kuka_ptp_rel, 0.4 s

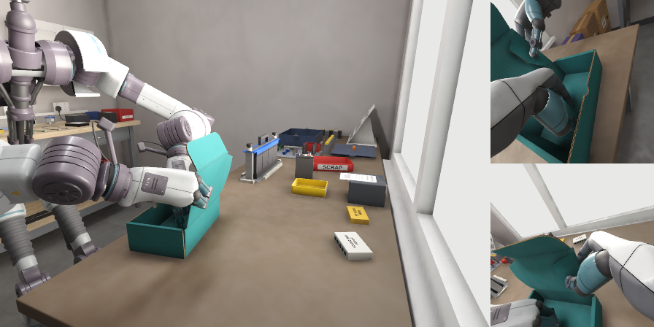R joints 80 38 -65 89 98 -35 29, 782 24 137, -26 79 -56, 95 31 0, 1, tips 23 43 151, 24 73 152, 9 55 82. L joints 68 47 -62 117 43 -62 29, 647 92 23, 0 0 -100, -82 57 0, 16, tips 22 -34 152, 23 -86 154, 9 -54 91. Torso joints 472. Base. Camera 1187 -389 364, -53 81 -26, 83 55 0

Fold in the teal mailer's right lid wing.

R: PTP_REL {A1 -0.96, A2 2.09, A3 2.18, A4 0.08, A5 2.73, A6 -1.90, A7 -3.08}
R: GRIP(2.7)
R: SET_thumb({thumb_x 0.0, thumb_y -1.6, thumb_z 0.3})
L: PTP_REL {A1 0.41, A2 0.08, A3 0.21, A4 0.40, A5 0.43, A6 -0.57, A7 0.07}
L: GRIP(21.8)
